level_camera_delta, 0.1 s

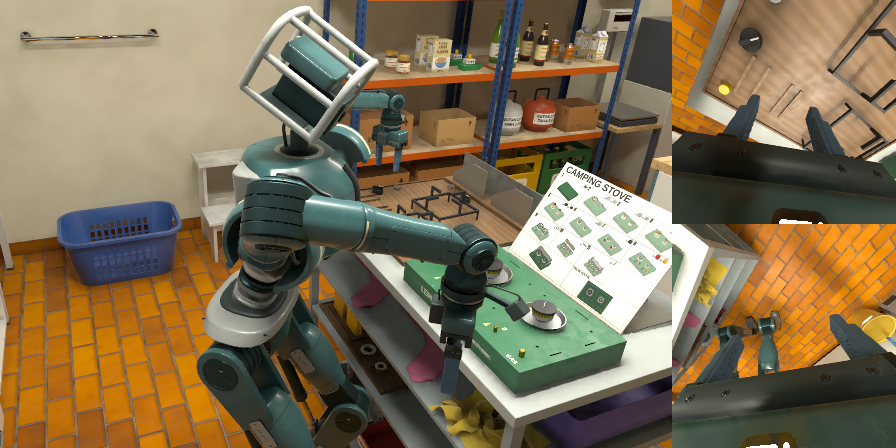R 214 626 760, 0 100 0, -25 0 -97, 110. L 196 692 1807, 0 100 0, 73 0 -68, 60. Base. Camera 1662, 2 45 89, 100 -4 0

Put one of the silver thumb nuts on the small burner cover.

R500500500500500500500 L478499553501500500500 B500500500
